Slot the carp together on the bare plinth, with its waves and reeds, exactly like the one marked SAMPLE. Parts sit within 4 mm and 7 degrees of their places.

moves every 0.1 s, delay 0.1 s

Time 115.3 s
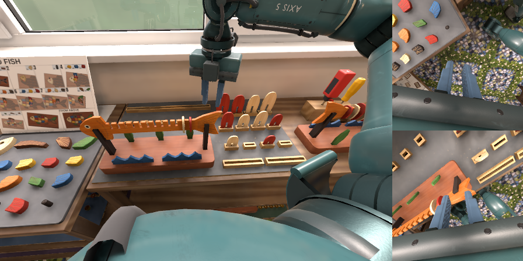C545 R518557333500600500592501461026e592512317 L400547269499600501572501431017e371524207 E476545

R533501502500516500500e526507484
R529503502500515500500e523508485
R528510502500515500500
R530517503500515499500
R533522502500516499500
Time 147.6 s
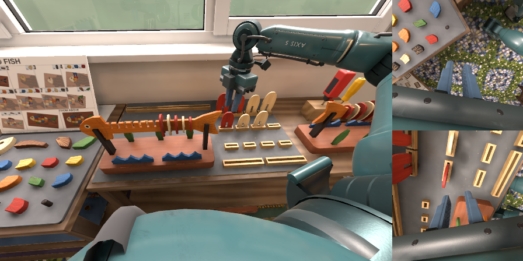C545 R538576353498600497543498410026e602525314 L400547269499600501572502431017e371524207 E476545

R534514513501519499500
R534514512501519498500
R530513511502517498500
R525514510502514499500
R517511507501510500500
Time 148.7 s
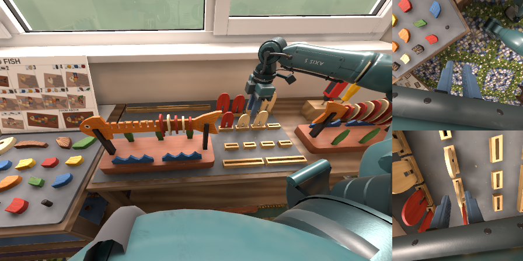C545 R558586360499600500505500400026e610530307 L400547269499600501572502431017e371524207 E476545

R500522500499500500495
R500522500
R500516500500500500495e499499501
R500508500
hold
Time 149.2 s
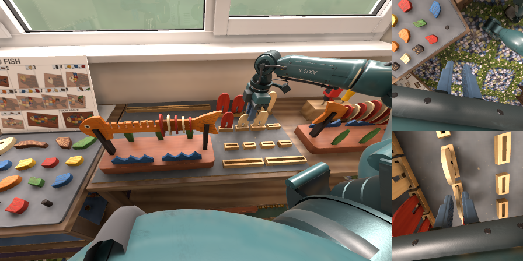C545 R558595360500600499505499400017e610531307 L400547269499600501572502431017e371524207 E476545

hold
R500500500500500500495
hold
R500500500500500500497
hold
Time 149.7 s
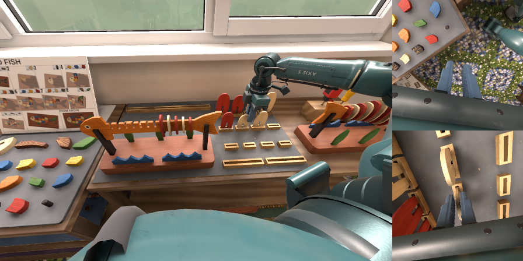C545 R558595360499600499505499400008e610532308 L400547269499600501572502431017e371524207 E476545

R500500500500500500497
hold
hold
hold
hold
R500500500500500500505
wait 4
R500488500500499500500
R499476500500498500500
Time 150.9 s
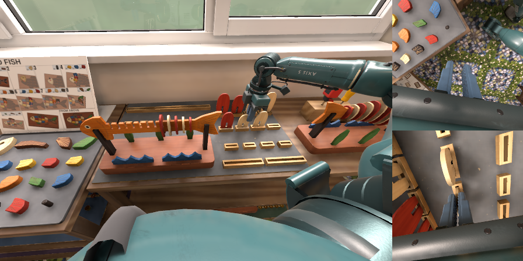C545 R558595360500600499505499400005e610531307 L400547269499600501572502431017e371524207 E476545

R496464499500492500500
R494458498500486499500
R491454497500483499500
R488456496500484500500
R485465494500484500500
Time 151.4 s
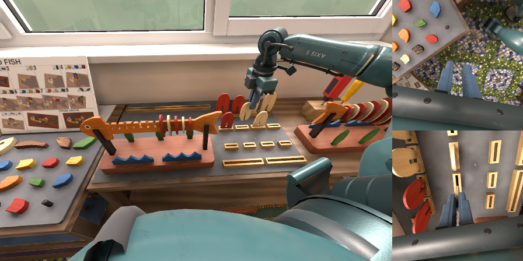C545 R555575359500600499525500403006e608527308 L400547269499600501572502431017e371524207 E476545

R481475493500484500500
R472481490499484500500e486487510
R463483487499484500500e482484512
R457483485500483500500e478484514
R456483485500482500500e475484515
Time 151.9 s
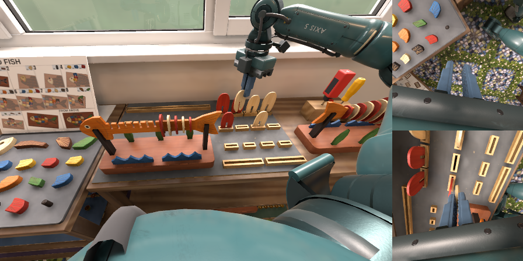C545 R541562355500600499552499415005e600520314 L400547269499600501572502431017e371524207 E476545

R457483485500481501500e473484514
R456482485500481501500
R456483484499481500500
R456482484499481500500
R456483484500481501500
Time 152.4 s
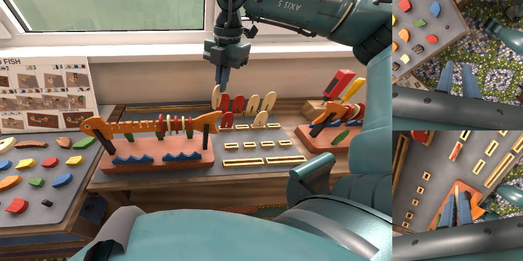C545 R518553347501600499578499437005e584512321 L400547269499600501572502431017e371524207 E476545

R456484484500481501500
R457487485500481500500e463486507
R457490485500482500500e463487505
R457491485500483501500e462489503
R457493485500483501500
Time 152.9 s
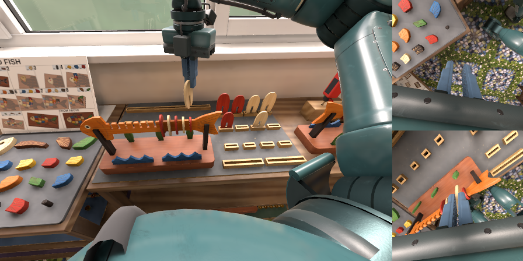C545 R495546339501600499594499467005e565505325 L400547269499600501572502431017e371524207 E476545

R462495486500484500500
R468498488500486500500
R471503490500486501500
R472508490500486501500
R479516492500487500500
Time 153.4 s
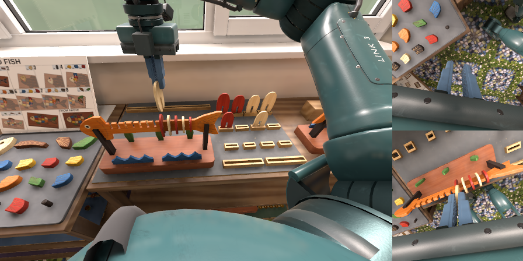C545 R477545333500600499600500494005e548505326 L400547269499600501572502431017e371524207 E476545

R488520496500490500500
R497515499500494501500
hold
R500500500500500500500
hold
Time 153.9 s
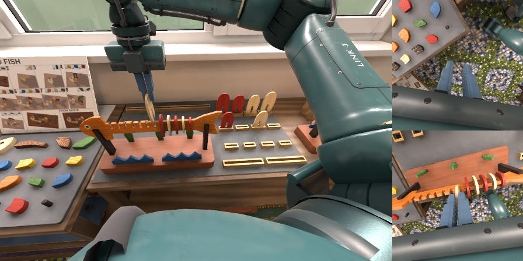C545 R473551331500600499600500506005e546508327 L400547269499600501572502431017e371524207 E476545

hold
R501498500497500500500
R501497500495500499500
hold
hold
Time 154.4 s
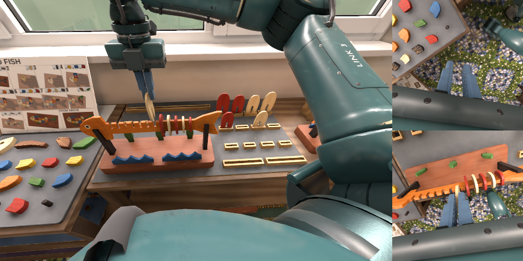C545 R473550331501600494600499506005e545508327 L400547269499600501572502431017e371524207 E476545

hold
R500504499499500500500
R501509498
R501512499499500500500
R500511500
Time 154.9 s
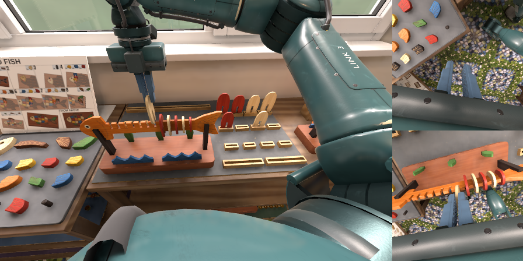C545 R473553331501600493600499506005e546510328 L400547269499600501572502431017e371524207 E476545

R500510500
R500508500
R500507500
R500507500e501500500
R500505500
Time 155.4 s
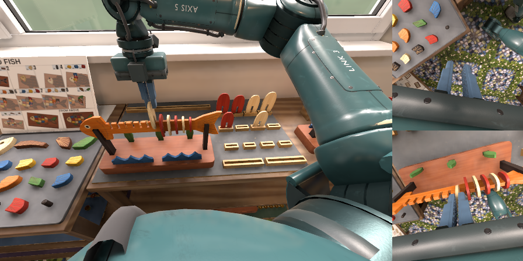C545 R473558331501600493600499506005e546511328 L400547269499600501572502431017e371524207 E476545

hold
R500500500
hold
R500501500
R500506500
R500511500
R500515500
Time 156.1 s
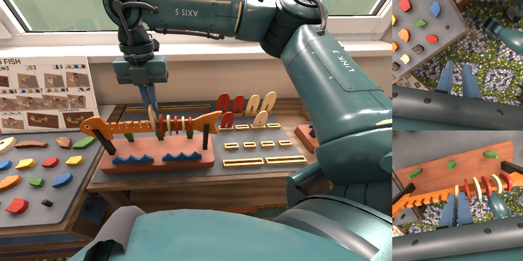C545 R473560331501600493600499506005e546512329 L400547269499600501572502431017e371524207 E476545

R500516500
R500516500
R500513500
R500507500
hold
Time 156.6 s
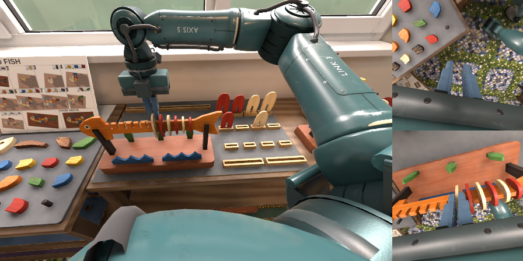C545 R473567331501600493600499506005e546515330 L400547269499600501572502431017e371524207 E476545

hold
hold
R500501500500500500510
R500501500500500500507
hold
hold
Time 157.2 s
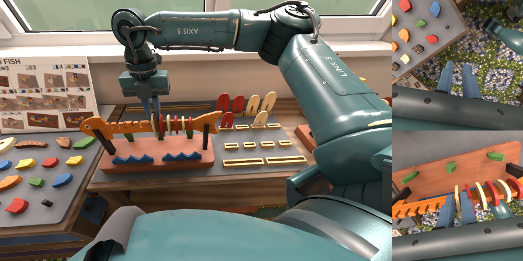C545 R473567331501600493600499506012e547515330 L400547269499600501572502431017e371524207 E476545

R500498500
R500488500
R501478501500501500514
R503475502500506500500
R507478503500512500500
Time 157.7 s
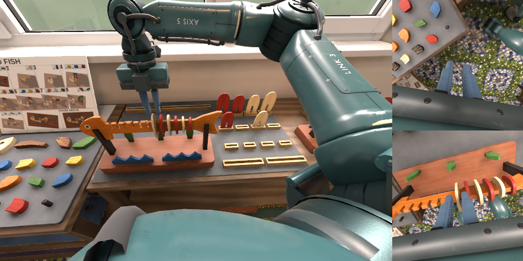C545 R473560331501600493600499503025e547513329 L400547269499600501572502431017e371524207 E476545

R516487508501517500500
R525496511501518499500e524494499
R527502513500517499500e526497499
R525503512500516499500
R526506512501518499500
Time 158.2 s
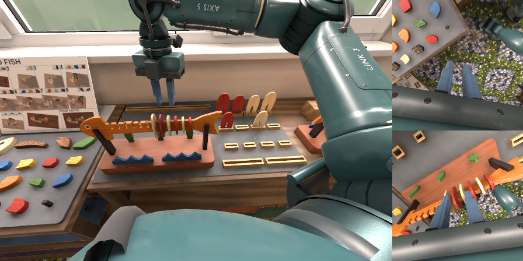C545 R485558336500600494596498473026e558510328 L400547269499600501572502431017e371524207 E476545

R529508513501519499500
R529509513500518500500
R527509513500517500500
R525510512501517499500
R525512512501518499500
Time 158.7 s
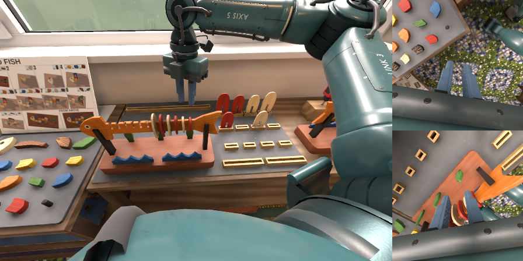C545 R499562343499600495582498443026e572513327 L400547269499600501572502431017e371524207 E476545

R527513512501518499500
R528514513500518499500e522505494
R527514513500519499500
R527513513501519499500
R528513512501519499500
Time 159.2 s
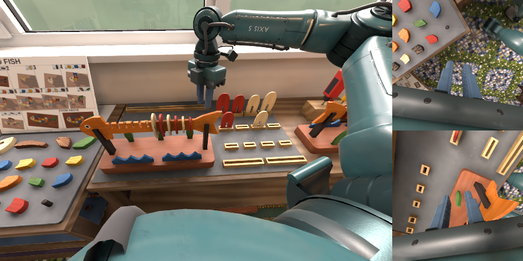C545 R513569349499600497559498419026e583517324 L400547269499600501572502431017e371524207 E476545

R528514513501519499500
R528514513501519499500
R528514513501519499500
R528513513501518500500
R527514513501518500500
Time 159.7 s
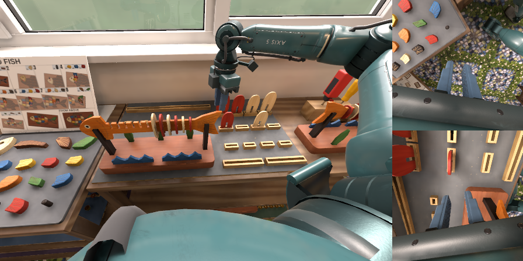C545 R528577355499600498528499404026e593522320 L400547269499600501572502431017e371524207 E476545

R525514511501518499500
R521514510501517499500e510503494
R513509506500511500500
hold
hold
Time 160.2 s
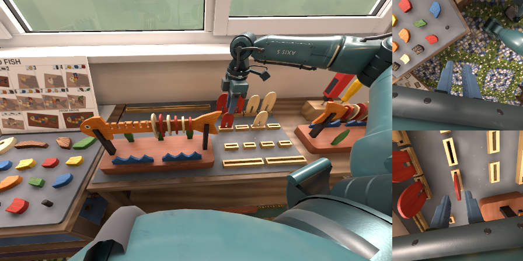C545 R537582359499600499505499400026e598524317 L400547269499600501572502431017e371524207 E476545

hold
R499510500
R499519500500500499495
R499523499500500499500
R499519500501500500495
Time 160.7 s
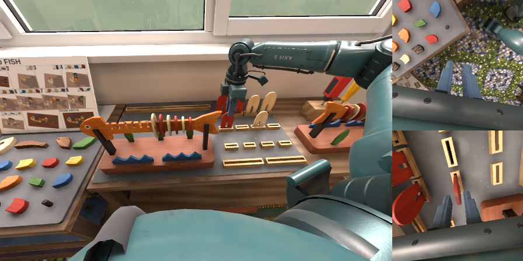C545 R536588359500600499505499400021e597526318 L400547269499600501572502431017e371524207 E476545

R500511500
R501503500500500500500
R500500500
R500500500500500500495
hold
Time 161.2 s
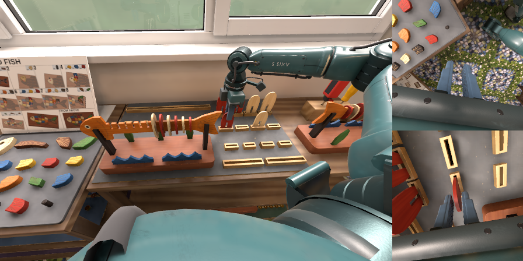C545 R536591359500600499505499400012e597527318 L400547269499600501572502431017e371524207 E476545

R500500500500500500497
hold
R500500500500500500497
hold
hold
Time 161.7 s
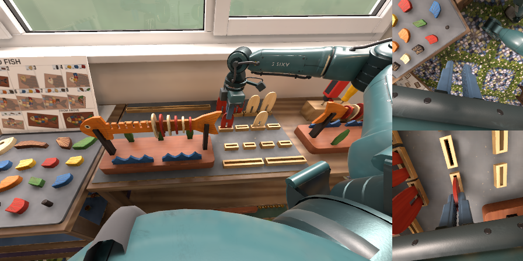C545 R536591359500600500505500400005e597527318 L400547269499600501572502431017e371524207 E476545

hold
R500489500
R499477499500498500505
R492469496500492500500
R484469492500485500500
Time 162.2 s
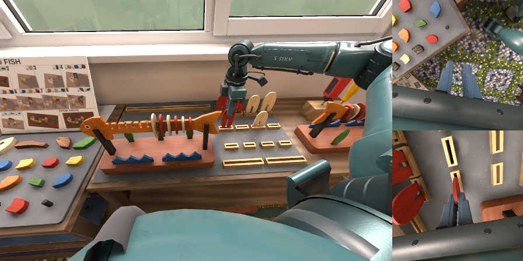C545 R535583359500600500510500400005e597525318 L400547269499600501572502431017e371524207 E476545

R476470489500481500500
R473471487500481500500e483484507
R471472486499481500500e481483507
R471472486499481500500e480485507
R471473486500481500500e478486507
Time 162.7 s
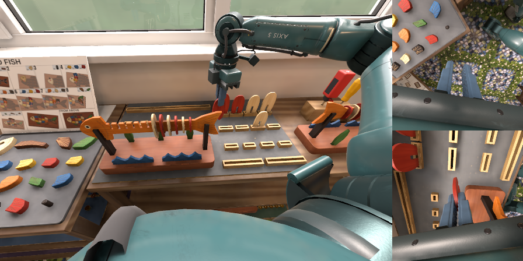C545 R521568352500600499543499410005e589517321 L400547269499600501572502431017e371524207 E476545

R471473486500481500500e478485506
R471472486500481500500
R471473486499481500500
R471473486500481500500
R471472486500481500500
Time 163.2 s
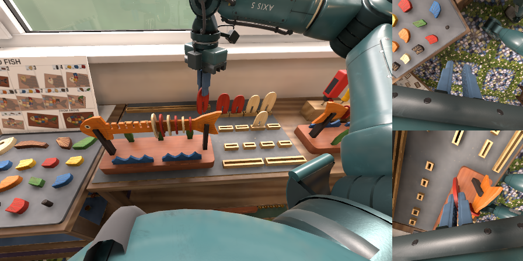C545 R506554345501600499571499430005e576510324 L400547269499600501572502431017e371524207 E476545

R472472486500483500500
R472474486500484501500
R474480487500484501500
R477487489500485500500e478490499
R476492489499485500500
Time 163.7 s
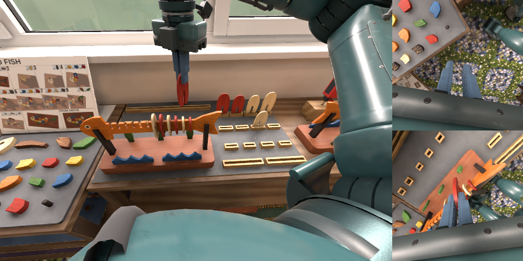C545 R492542338500600499589499454005e563504324 L400547269499600501572502431017e371524207 E476545

R473493487500485500500
R468495484500484500500
R465495482500483500500
R464496482500483501500
R465498483500483501500
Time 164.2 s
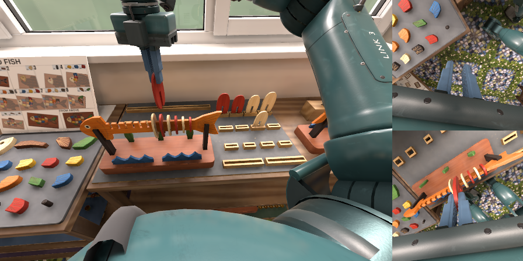C545 R476539330501600499598499482005e548501324 L400547269499600501572502431017e371524207 E476545

R474505487500484500500
R484511492500485500500
R493518497500489501500e496505502
R497522499500492501500
R500515500
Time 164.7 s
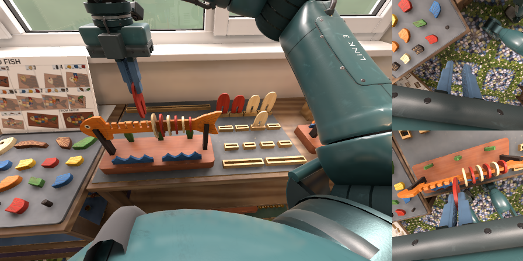C545 R467545327500600499600500505005e541504324 L400547269499600501572502431017e371524207 E476545

R501506500
hold
R500500500
hold
R500505500
R501512500
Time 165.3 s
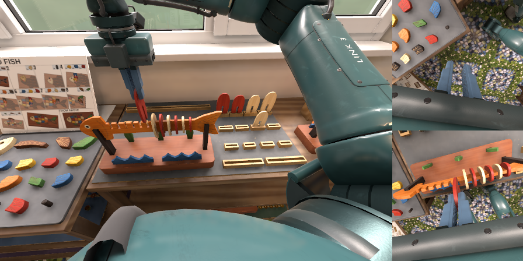C545 R468547327500600499600500506005e541505325 L400547269499600501572502431017e371524207 E476545

R501518501
R501521500
R500522500
R500522500
R500521500
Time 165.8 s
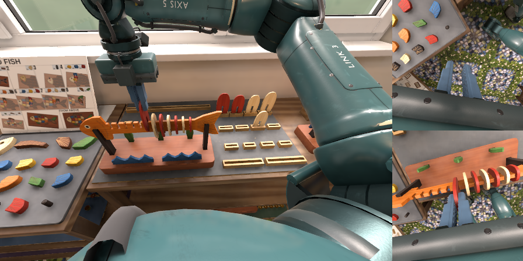C545 R468558327500600499600500506005e542510327 L400547269499600501572502431017e371524207 E476545

R500519500
R500516500
R500513500
hold
R500502500
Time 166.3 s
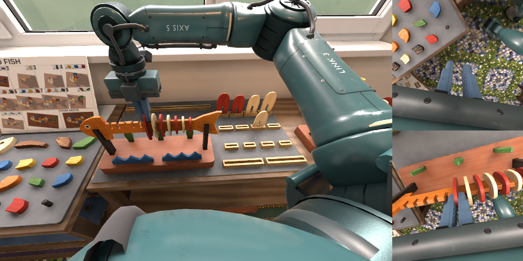C545 R468565327500600499600500506005e542513328 L400547269499600501572502431017e371524207 E476545

hold
hold
R500501500500500500510
R500501500500500500507
hold
hold
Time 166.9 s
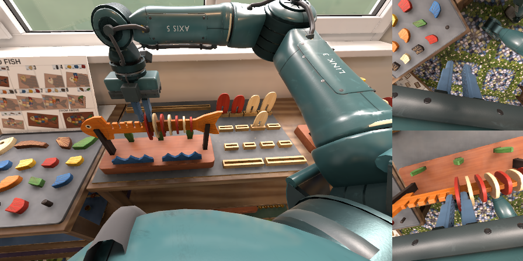C545 R468566327500600499600500506012e542513328 L400547269499600501572502431017e371524207 E476545

R500494500
R500483500
R503476502501503500514
R508476505500509499500
R518483512500514500500
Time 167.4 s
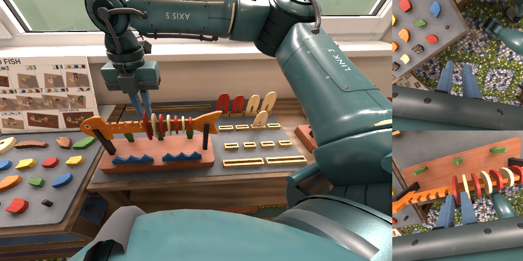C545 R469558328501600500600499500022e543510327 L400547269499600501572502431017e371524207 E476545

R531493519500516500500e530496501
R541502524500517500500e539499501
R545507526500518500500
R546510527500519500500
R546511527500519500500
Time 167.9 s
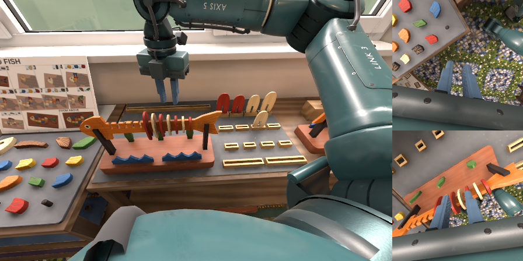C545 R490558339500600500595500469026e563510327 L400547269499600501572502431017e371524207 E476545

R545511528500519499500
R545511527500519499500
R545511527500519499500e534508492
R545511527500519500500e532508491
R545510528500520500500e530508490
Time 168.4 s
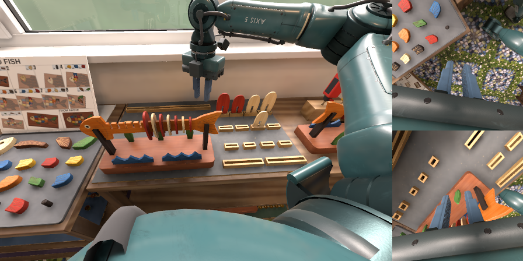C545 R513564353500600499579500439026e582516324 L400547269499600501572502431017e371524207 E476545

R545511527500519500500
R546511527500519500500
R545511527500519499500
R545511527500520499500
R545511526500519500500
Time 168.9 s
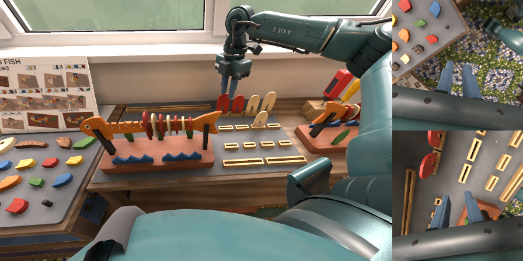C545 R537570367500600499553499415026e594521319 L400547269499600501572502431017e371524207 E476545

R546511527501519500500
R545511527501519500500e510506495
R545511527500519499500e506503496
R545511527500519499500
R541511524501517500500
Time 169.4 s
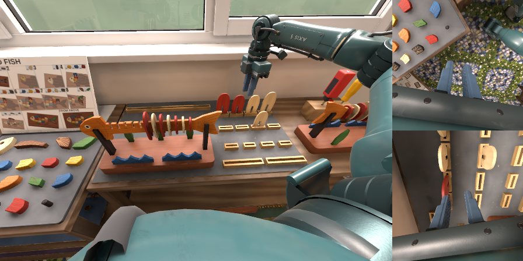C545 R561576381500600499521499402026e598524317 L400547269499600501572502431017e371524207 E476545

R532511519501515500500
R521508512500510500500
hold
R501500501
R499499500501500499500
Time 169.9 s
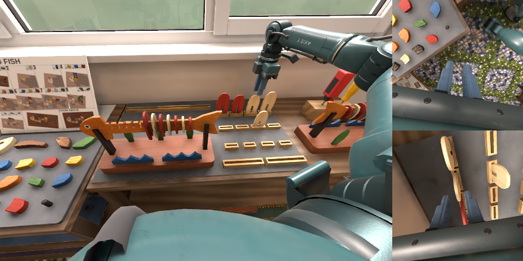C545 R571579386499600499506499400026e598526317 L400547269499600501572502431017e371524207 E476545

hold
R500500500
R500506500
R499516501
R499522501500501501495
